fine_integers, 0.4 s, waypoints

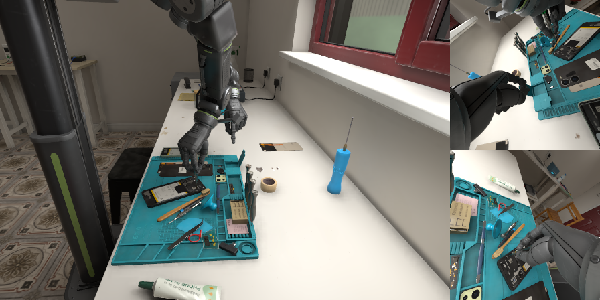R 277 -289 830, 1 3 -100, -78 -63 -3, 1, tips 14 33 104, 20 45 105, 5 47 105, -8 35 51, -18 34 46. L 421 -119 842, -6 0 -100, -13 99 1, 0, tips 28 -65 79, 24 -89 104, 5 -33 54, -8 -32 49, -18 -31 46. Base. Camera 189 -866 1180, 25 86 -45, 96 -26 2
27743,-28870,83013,-28048,13411,132,89,1448,3258,10399,2007,4490,10536,451,4724,10513,-849,3507,5090,-1825,3369,4600,42087,-11934,84210,1947,-30791,-105,0,2769,-6517,7912,2361,-8915,10421,463,-3338,5369,-790,-3174,4938,-1823,-3130,4620,0,0,0

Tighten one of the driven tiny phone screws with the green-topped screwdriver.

27764,-28836,82549,-28039,13419,134,0,1348,3657,10299,2006,4286,10533,543,4367,10315,-858,3509,5051,-1737,3367,4517,42086,-11937,84215,1948,-30787,-89,0,2774,-6530,7892,2399,-9231,10228,460,-3340,5360,-791,-3177,4930,-1807,-3134,4612,-1,-1,-2
